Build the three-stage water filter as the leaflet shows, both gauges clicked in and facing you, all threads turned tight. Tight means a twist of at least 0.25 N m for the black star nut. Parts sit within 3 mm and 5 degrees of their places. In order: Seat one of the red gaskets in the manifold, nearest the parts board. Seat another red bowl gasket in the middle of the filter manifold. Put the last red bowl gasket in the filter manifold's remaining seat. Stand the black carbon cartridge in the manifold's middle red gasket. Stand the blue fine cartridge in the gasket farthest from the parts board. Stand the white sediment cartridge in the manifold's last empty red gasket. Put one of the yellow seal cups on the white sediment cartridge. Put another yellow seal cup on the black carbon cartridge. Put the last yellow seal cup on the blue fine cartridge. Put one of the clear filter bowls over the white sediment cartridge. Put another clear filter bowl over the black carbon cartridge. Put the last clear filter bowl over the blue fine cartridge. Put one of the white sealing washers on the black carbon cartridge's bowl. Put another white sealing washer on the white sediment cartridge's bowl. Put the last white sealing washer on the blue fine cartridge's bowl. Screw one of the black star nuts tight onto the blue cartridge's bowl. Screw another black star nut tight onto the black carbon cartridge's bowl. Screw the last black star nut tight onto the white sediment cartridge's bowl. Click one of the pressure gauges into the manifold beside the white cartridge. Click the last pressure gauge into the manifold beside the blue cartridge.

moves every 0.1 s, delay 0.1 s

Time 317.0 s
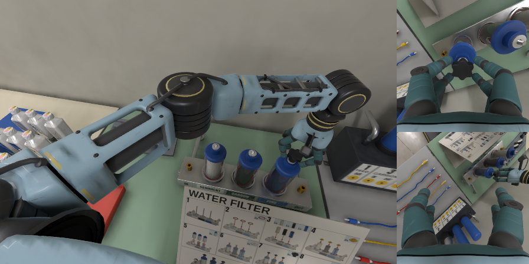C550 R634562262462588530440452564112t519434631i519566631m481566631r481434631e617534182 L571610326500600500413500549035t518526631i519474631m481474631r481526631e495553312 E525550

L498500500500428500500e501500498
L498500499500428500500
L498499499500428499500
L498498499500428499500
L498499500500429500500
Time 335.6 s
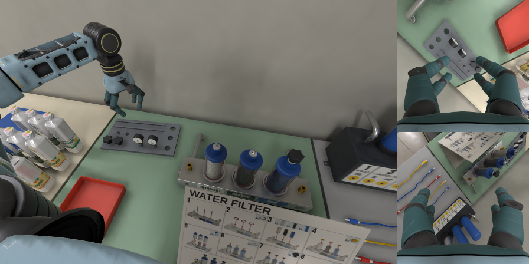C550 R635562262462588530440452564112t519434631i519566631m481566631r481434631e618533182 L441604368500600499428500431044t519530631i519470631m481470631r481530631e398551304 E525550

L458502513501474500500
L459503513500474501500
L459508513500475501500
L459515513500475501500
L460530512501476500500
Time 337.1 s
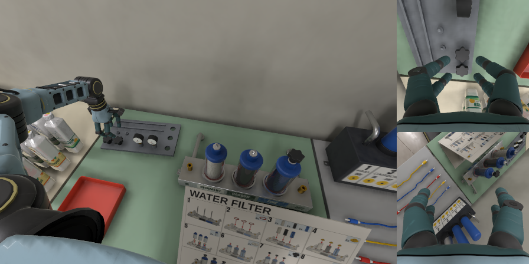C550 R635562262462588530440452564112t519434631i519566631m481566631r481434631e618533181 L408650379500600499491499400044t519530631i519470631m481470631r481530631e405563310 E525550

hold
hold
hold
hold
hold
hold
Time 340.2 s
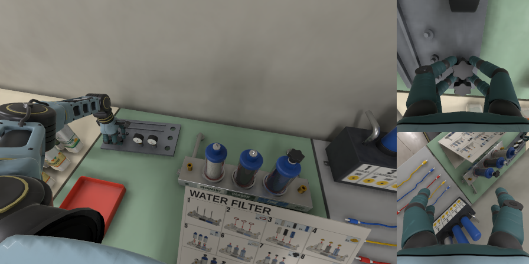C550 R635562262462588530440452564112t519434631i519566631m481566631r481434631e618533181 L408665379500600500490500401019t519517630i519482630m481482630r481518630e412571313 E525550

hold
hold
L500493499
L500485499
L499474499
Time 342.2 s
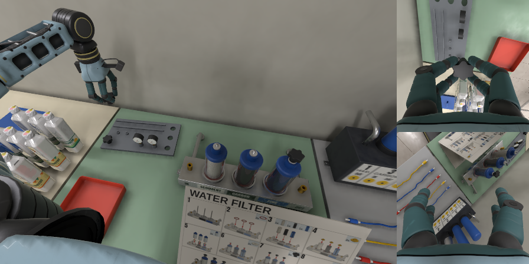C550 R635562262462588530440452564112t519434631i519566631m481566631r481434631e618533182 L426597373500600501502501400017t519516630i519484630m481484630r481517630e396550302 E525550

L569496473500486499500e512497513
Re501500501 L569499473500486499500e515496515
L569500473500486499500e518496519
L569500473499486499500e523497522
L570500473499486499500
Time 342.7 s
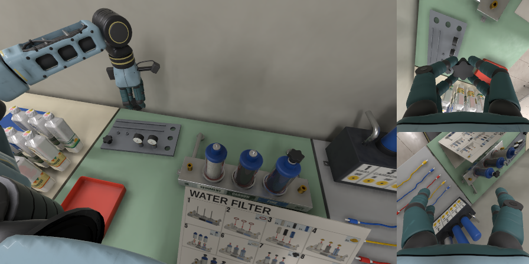C550 R635562262462588530440452564112t519434631i519566631m481566631r481434631e618533182 L454596363499600501521501402017t519516630i519484630m481484630r481517630e401549307 E525550

L569500473499486499500
L569500473500486499500
L569500473500486499500
L568499473500486499500e543497525
L568499473500486499500e548496524
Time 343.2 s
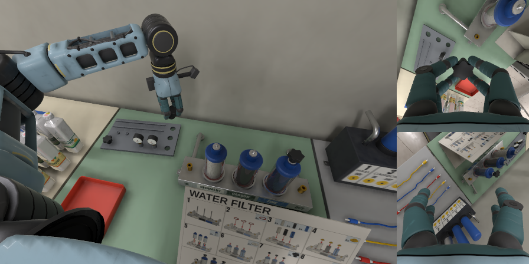C550 R635562262462588530440452564112t519434631i519566631m481566631r481434631e617533182 L482596353499600501540501408017t519516630i519484630m481484630r481517630e413549318 E525550

L568499473500486499500e550494521
L568500473500486499500
L568500473500486499500
L568500473500486499500
L567500473500486499500
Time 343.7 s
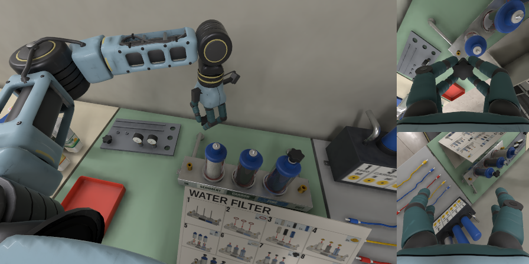C550 R635562262462588530440452564112t519434631i519566631m481566631r481434631e617533182 L508595344499600500556501417017t519516630i519484630m481484630r481517630e434546327 E525550

L566500474500487499500
L563499475500487499500
L558499477500488498500e556496494
Re501500501 L546499481500490498500
L534499486500492499500
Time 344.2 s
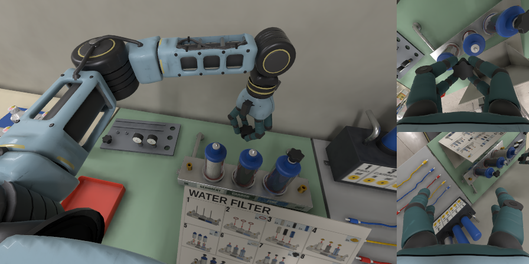C550 R635561262462588530440452564112t519434631i519566631m481566631r481434631e617533182 L537595334499600500572501430017t519516630i519484630m481484630r481517630e458545328 E525550

L519499492500488499500
L508500496500484499500
L502500499501486499500
hold
hold
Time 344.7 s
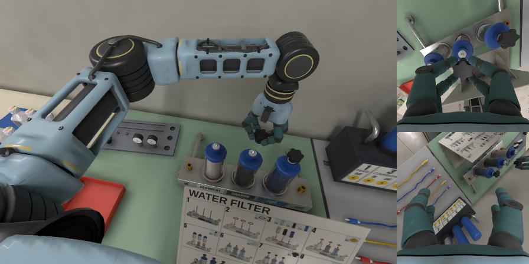C550 R635562262462588530440452564112t519434631i519566631m481566631r481434631e617533181 L544596332500600500582500443017t519516630i519484630m481484630r481517630e467545327 E525550

L498499499
hold
hold
hold
hold
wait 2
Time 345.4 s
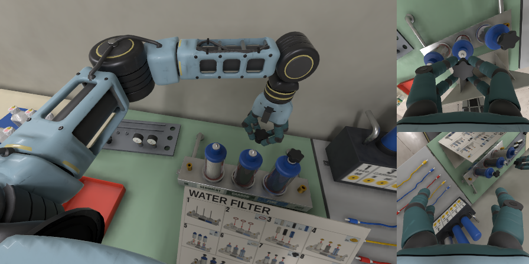C550 R635562262462588530440452564112t519434631i519566631m481566631r481434631e617533181 L544596332500600501583500445017t519516630i519484630m481484630r481517630e467545327 E525550

hold
L497500499
hold
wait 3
L498506499
L497514499
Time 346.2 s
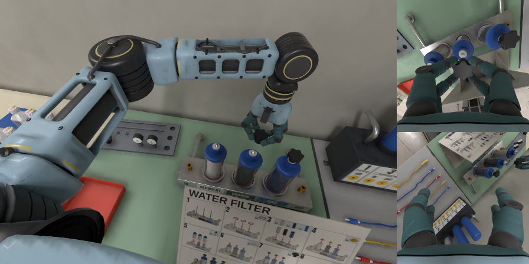C550 R635562262462588530440452564112t519434631i519566631m481566631r481434631e617533181 L543596331500600501583500445017t519516630i519484630m481484630r481517630e467545327 E525550

L497523499
L498529499
L498528499
L498523499
L498517499
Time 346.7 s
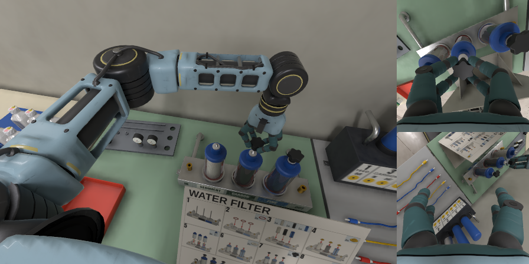C550 R635562262462588530440452564112t519434631i519566631m481566631r481434631e617533181 L543604331500600500583501445017t519516630i519484630m481484630r481517630e466549327 E525550

L498513500
L499509499
hold
hold
hold
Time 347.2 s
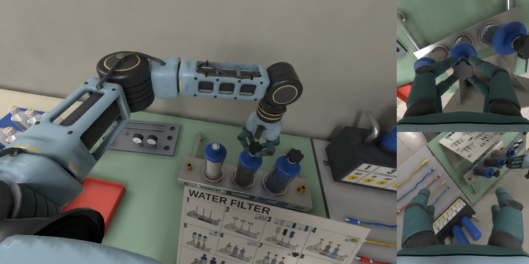C550 R635562262462588530440452564112t519434631i519566631m481566631r481434631e617533181 L543610331500600501583500445017t520516630i519484630m481485630r481516630e466552327 E525550

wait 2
L499500499500503500500
L499500499500521500500
L499500499500542500500
L499500499500559500500
L499500499500567500500e501498500
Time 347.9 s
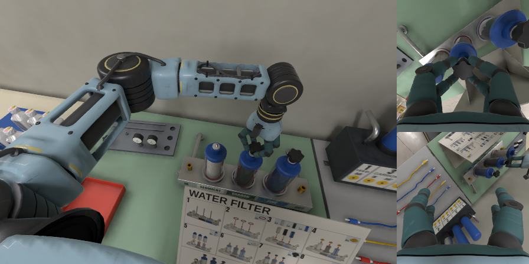C550 R635562262462588530440452564112t519434631i519566631m481566631r481434631e617533181 L543610331500600500566501425017t520516630i519484630m481485630r481516630e467552327 E525550

L499500499500569500500
L499500499500570500500
L499500499500570500500
L499500499500570500500e501499500
L498500499500570500500
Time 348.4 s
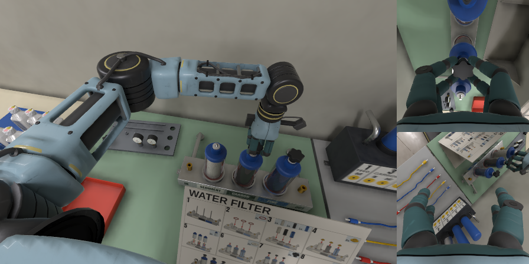C550 R635562262462588530440452564112t519434631i519566631m481566631r481434631e617533181 L543610331500600500475500403016t520516629i519484630m481485630r481516630e467552327 E525550

L498500499500570500500
L498500499500570500500
L498500499500570500500e502499500
L498500499500570500500
L498500499500570500500
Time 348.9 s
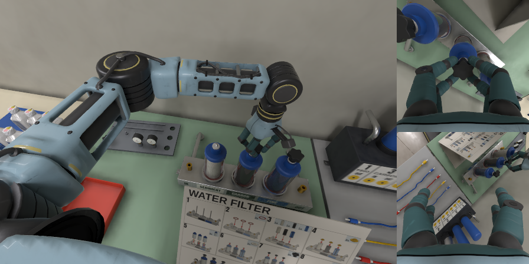C550 R635562262462588530440452564112t519434631i519566631m481566631r481434631e617533181 L543610331500600500409500458016t520516629i519484630m481485630r481516630e466552327 E525550

L498500499500570500500
L498500499500570500500e502499500
L498500499501569500500
L498500499501569500500
L498500499500570501500
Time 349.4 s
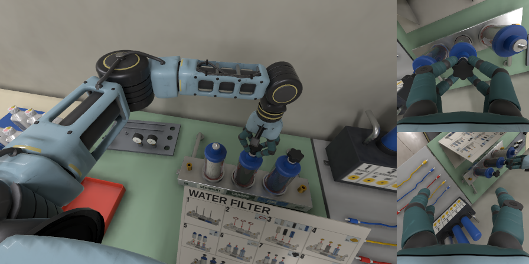C550 R635562262462588530440452564112t519434631i519566631m481566631r481434631e617533182 L543610331501600500420500560016t520516629i519484630m481485630r481516630e466551327 E525550

L498500499500570501500
L498500499500570500500e502498500
L498500499500570500500
L498500500500570500500
L498500500501570500500
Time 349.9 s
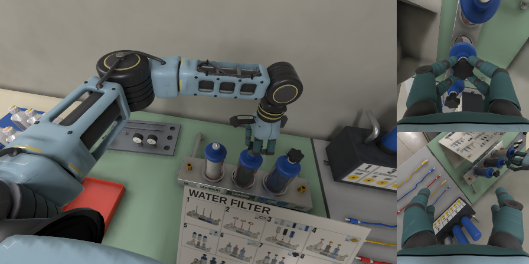C550 R635562262462588530440452564112t519434631i519566631m481566631r481434631e617533182 L543610331500600500505500600016t520516629i519484630m481485630r481516630e466551327 E525550

L498500500500570500500e501499500
L498500500500570500500
L498500500500570500500
L498500500500566500500
L498500500500548500500
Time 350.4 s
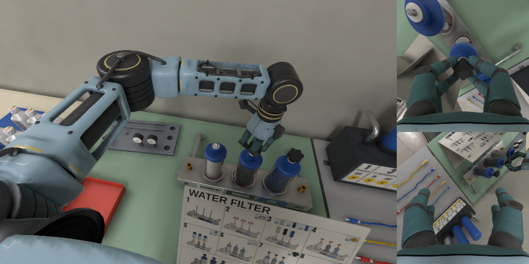C550 R635562262462588530440452564112t519434631i519566631m481566631r481434631e617533182 L543610332500600500586500552016t520516629i519484630m481485630r481516630e467551327 E525550

hold
hold
hold
L499500500500501499500
hold
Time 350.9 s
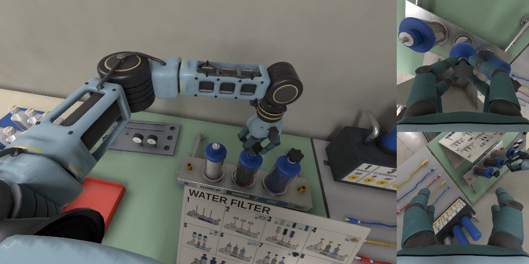C550 R635562262462588530440452564112t519434631i519566631m481566631r481434631e617533182 L543610331500600500598500522016t520516629i519484630m481485630r481516630e467552327 E525550

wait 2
Lt499493498i500513495m500512495r500487495
Lt499499499i500504498m500504498r500496498
Lt499507501i500495501m500494501r500506501
Lt499509501i500491501m500490501r500509501
Lt499509501i500491501m500490501r500510501
Lt499506501i500492501m500491501r500508501
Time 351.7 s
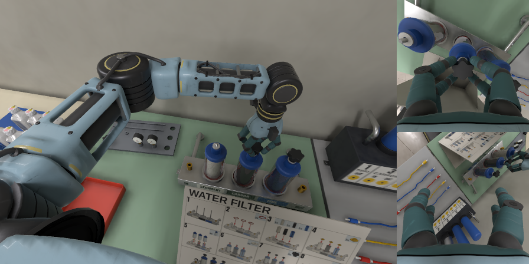C550 R635562262462588530440452564112t519434631i519566631m481566631r481434631e617533182 L543610332500600500598500521025t519521630i519480630m481481630r481520630e467552327 E525550

L498500499t500502501i500497501m500496501r500503501
Lm500499500
L498499499500488500500t500499500i500501500m500501500r500499500
L498499499500467500500e502496500
L498499499500446500500
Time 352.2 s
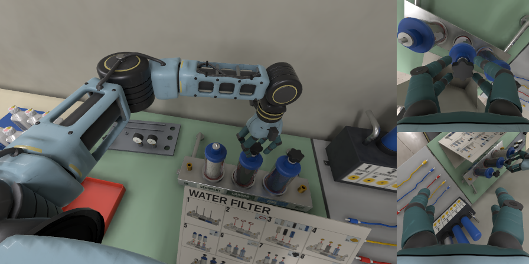C550 R635562262462588530440452564112t519434631i519566631m481566631r481434631e617533182 L543610331500600500597500524037t519526631i519474631m481473631r481527631e466552327 E525550

L499500499500434500500
L499500499500430500500
L499500499500429500500e502499500
L498499500500429500500
L498499500500428500500
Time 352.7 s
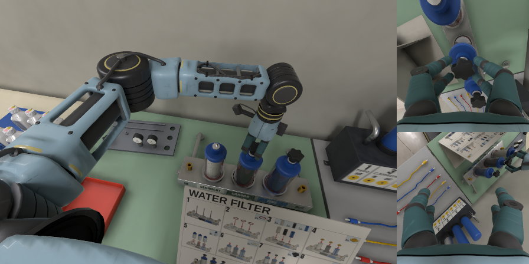C550 R635562262462588530440452564112t519434631i519566631m481566631r481434631e617533182 L543610331500600500555500584036t518526631i519474631m481474631r481526631e466552327 E525550

L498499499500428500500
L498500499500428500500
L499500499500428500500e502498500
L499499500500429500500
L499499500500428499500
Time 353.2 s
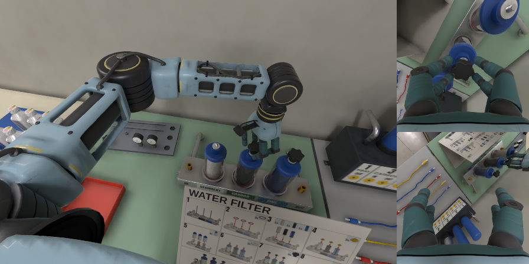C550 R635561262462588530440452564112t519434631i519566631m481566631r481434631e617533182 L543610331500600500459500591036t518526631i519474631m481474631r481526631e467552327 E525550

L498499499500428499500
L498500499500428499500
L498500499500429500500e501499500
L498500500500429500500
L499499500500428500500
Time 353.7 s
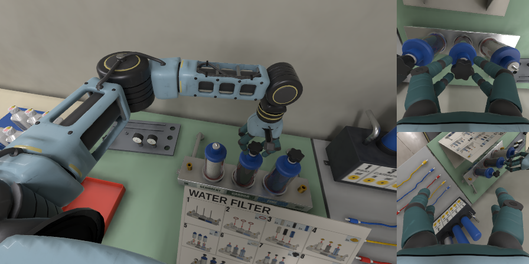C550 R635561262462588530440452564112t519434631i519566631m481566631r481434631e617533182 L543610331500600500400500504036t518526631i519474631m481474631r481526631e466552327 E525550

L499499499500428499500
L499499499500428499500
L498500499500428499500e501499500
L498500500500428500500
L498499500500428500500
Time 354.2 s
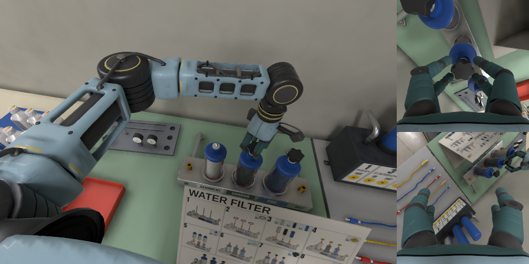C550 R635561262462588530440452564112t519434631i519566631m481566631r481434631e617533182 L543610331500600500443500418036t518526631i519474631m481474631r481526631e466552327 E525550

L498499499500429500500
L499499499500429499500e501500500
L499500499500428499500
L498500500500440500500
L498500500500462500500
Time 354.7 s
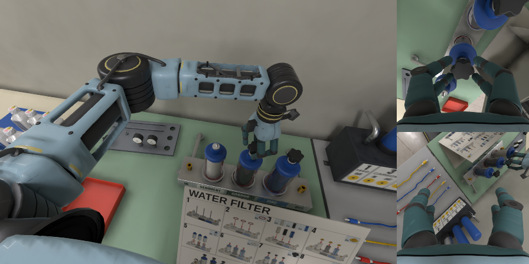C550 R635562262462588530440452564112t519434631i519566631m481566631r481434631e617533182 L543610331500600500539500408036t518526631i519474631m481474631r481526631e466552327 E525550

L498499499500482500500
L499499499
Lt500488500i500512500m500512500r500488500
Lt500497499i500505499m500505499r500495499
Lt500497500i500504500m500504500r500496500
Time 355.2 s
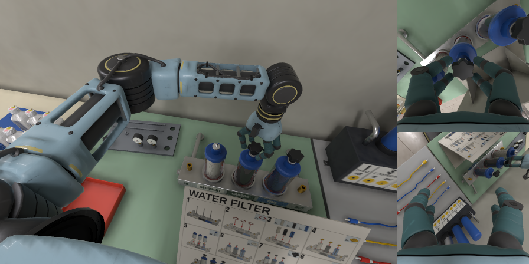C550 R635562262462588530440452564112t519434631i519566631m481566631r481434631e617533182 L543610331500600500568500426032t518524631i519476631m481476631r481524631e466552327 E525550

Lt500494500m500506500r500499500
Lt500496500m500505500r500500501
Lt500495500m500505500
Lt500496499i500505499m500506498r500495499
Lt500491497i500512496m500513495r500487496
Lt500487495i500519493m500520492r500480492
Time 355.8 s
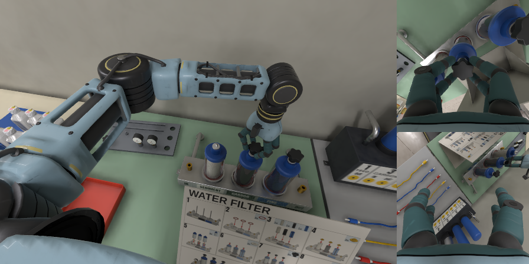C550 R635562262462588530440452564112t519434631i519566631m481566631r481434631e617533182 L543610331500600500567500426022t519519632i519480631m481481632r481519631e466552327 E525550

Lt500487494i500519492m500520491r500481492
L498499499500512500500t500490496i500515494m500516493r500485494
L498499499500533500500t499493497i500511496m500513495r500489495
L498499499500553500500e501497500
L498499499500565500500
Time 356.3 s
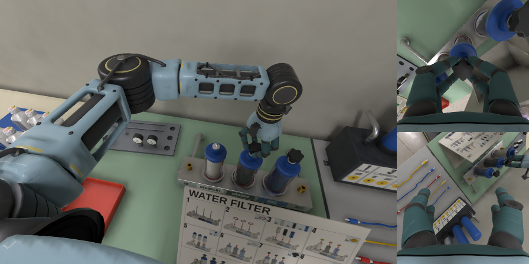C550 R635562262462588530440452564112t519434631i519566631m481566631r481434631e617533181 L543611331500600500558500419017t520516630i519483630m481484631r481516630e466553327 E525550

L498499499500570500500t499491497i500513495m500514494r500487495
L498499499500572500500t499490496i500515494m500516493r500485494
L498499499500572500500t499489496i500517493m500518492r500483493e501498500
L498499499500572500500
L498498499500572500500
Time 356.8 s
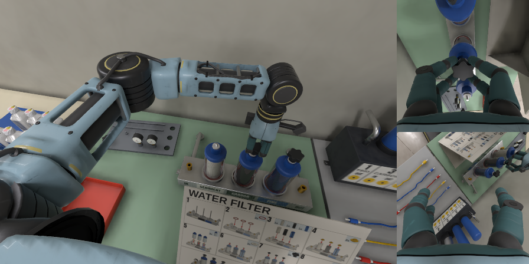C550 R635561262462588530440452564112t519434631i519566631m481566631r481434631e617533181 L543610331500600500458500409016t519516630i519483630m481484630r481516630e466552327 E525550

L498498499500572500500
L498498499500572500500e502498500
L498498499500572500500
L498498499500572500500
L498498499500572500500
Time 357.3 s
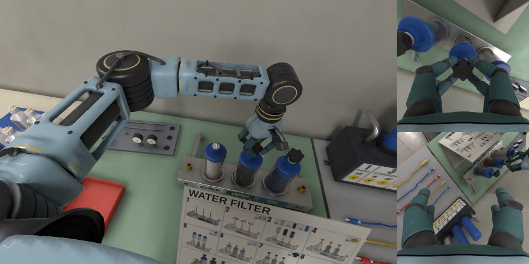C550 R635561262462588530440452564112t519434631i519566631m481566631r481434631e617533181 L543610331500600500403500477016t519516630i519483630m481484630r481516630e466551327 E525550

L498498499500572500500e502498500
L498498499500571500500
L498498499500571500500
L498498499500572500500
L498498499501572500500e502498500
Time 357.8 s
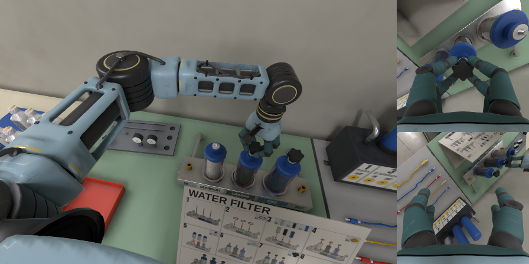C550 R635561262462588530440452564112t519434631i519566631m481566631r481434631e617533181 L543610331500600500435500576016t519516630i519483630m481484630r481516630e466551327 E525550

L498498499501572500500
L498498499501572500500
L498498499500572500500
L498498499500572500500e502498500
L498498499500572500500
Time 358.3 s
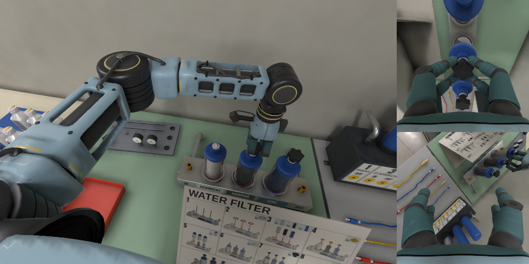C550 R635561262462588530440452564112t519434631i519566631m481566631r481434631e617533181 L543610331500600500530500595016t519516630i519483630m481484630r481516630e466552327 E525550

L498498499501572500500
L498498499501572500500
L498498499500560500500
L498498499500538500500
hold
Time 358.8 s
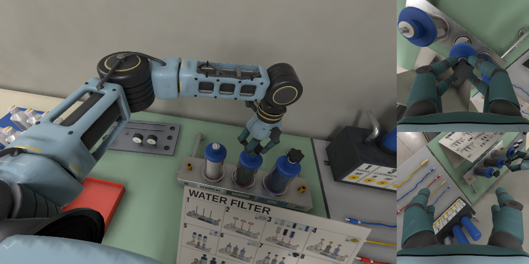C550 R635561262462588530440452564112t519434631i519566631m481566631r481434631e617533181 L543610331500600500595500531016t519516630i519484630m481484630r481516630e466552327 E525550

Lt499491497i500513495m500515494r500486495
Lt499493497i500511496m500512495r500489496
Lt499492497m500513495r500488496
Li500512496m500514495r500487495
Lt499495498i500508497m500509497r500492497
Lt499503500i500498500m500499499r500501499
Lt499508501i500492501m500492501r500508501
Lt499509501i500491501m500491501r500509501
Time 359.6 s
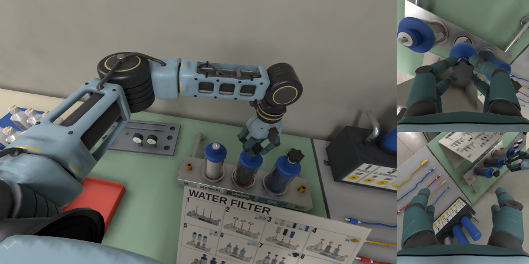C550 R635561262462588530440452564112t519434631i519566631m481566631r481434631e617533181 L543610331500600500597500522020t519518630i519482630m481483630r481518630e466552327 E525550

Lt499508501i500491501m500490501r500509501
Lt500506500i500495500m500495500r500505500
Lt500501500i500499500m500498500r500501500
L499500500500497500500t500499500m500501500e501496500
L499499500500478500500t500498500
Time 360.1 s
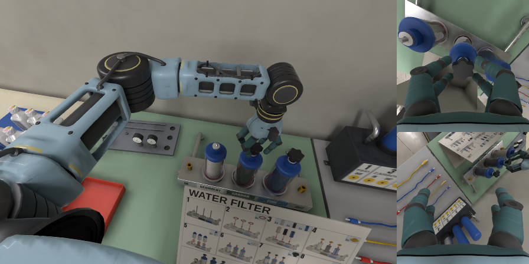C550 R635562262462588530440452564112t519434631i519566631m481566631r481434631e617533182 L543610331500600500597500522038t518527631i519474631m481473631r481527631e466552327 E525550

L498499500500456500500
L498499499500439499500
L498500499500432499500
L498499499500429500500e501498500
L499499500500429500500
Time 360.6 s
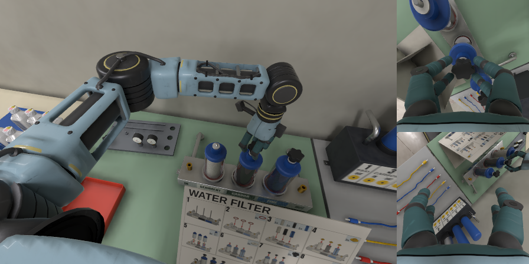C550 R635561262462588530440452564112t519434631i519566631m481566631r481434631e617533182 L543610331500600500563500578036t518526631i519474631m481475631r481526631e466552327 E525550

L499499500500428500500
L499500499500428500500
L498500499500428500500e501499500
L498500499500428500500
L498499500500429500500
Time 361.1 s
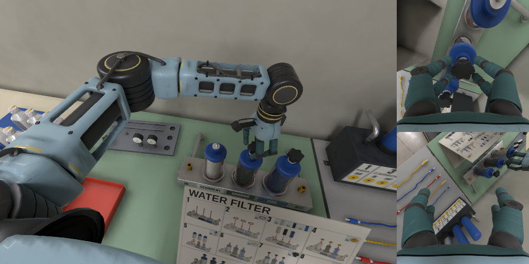C550 R635562262462588530440452564112t519434631i519566631m481566631r481434631e617533182 L543610331500600500468500595036t518526631i519474631m481475631r481526631e467552327 E525550

L499499500500429499500
L499499500500428499500
L499499499500428499500e501499500
L498500499500428500500
L498500499500428500500
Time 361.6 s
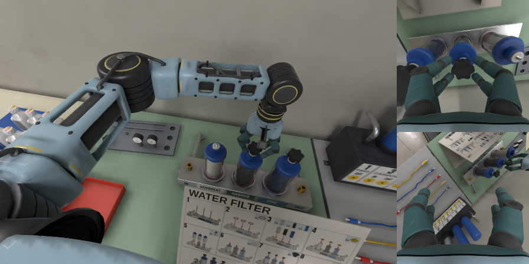C550 R635562262462588530440452564112t519434631i519566631m481566631r481434631e617533182 L543610331500600500403500523036t518526631i519474631m481475631r481526631e466552327 E525550

L498500500500428500500
L498499500500428499500e501500500
L499499500500429499500
L498499499500429499500
L498500499500429500500e501499500
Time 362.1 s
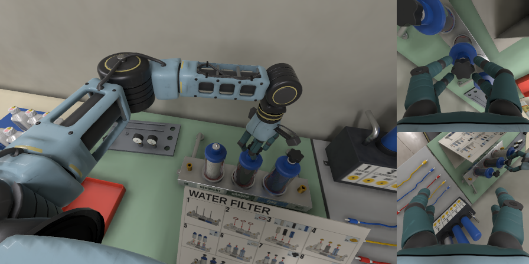C550 R635562262462588530440452564112t519434631i519566631m481566631r481434631e617533181 L543611332500600500428500430036t518526631i519474631m481475631r481526631e466552327 E525550

L498500499500428500500
L499499499500428500500
L499499499500428499500
L499499499500428499500e500499500
L498500500500432500500
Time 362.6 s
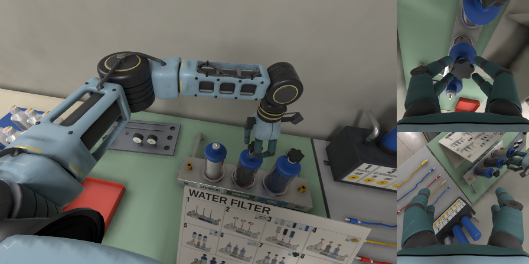C550 R635561262462588530440452564112t519434631i519566631m481566631r481434631e617533182 L543610331500600500511500401036t518526631i519474631m481475631r481526631e467552327 E525550

L498499500500451500500
L498499499500472500500
L499499499
Lt500494500i500506500m500507500r500494500
Lt500497500i500502500m500503500r500498500
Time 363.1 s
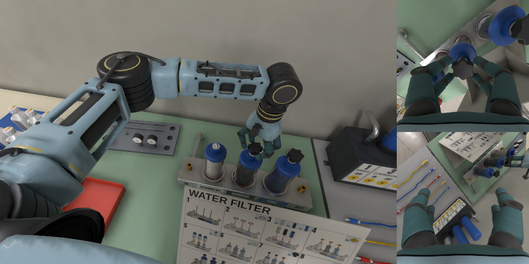C550 R635562262462588530440452564112t519434631i519566631m481566631r481434631e617533182 L543610331500600500568500427035t518526631i519474631m481475631r481526631e466552327 E525550

Lt500494499i500509498m500509498r500491498
Lt500495500i500505500m500506500r500495500
hold
Lt500495500i500498501m500505500r500502501
Lt500494499
Lt500494498i500508498m500509497r500492498
Lt500490496i500516494m500516493r500484494
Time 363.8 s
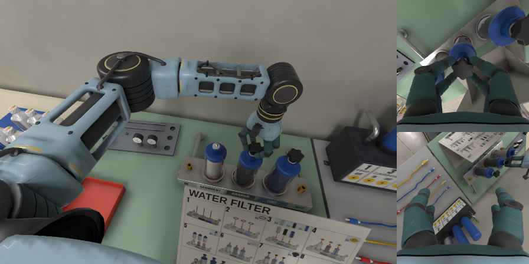C550 R635562262462588530440452564112t519434631i519566631m481566631r481434631e617533182 L543610331500600500568500427024t519519632i519479631m481481632r481520631e467552327 E525550

Lt500487495i500521492m500522491r500479492
L498500500500504500500t500488495
L498499499500522500500r500483493
L498499499500544500500m500519492
L499499499500561500500e501498500
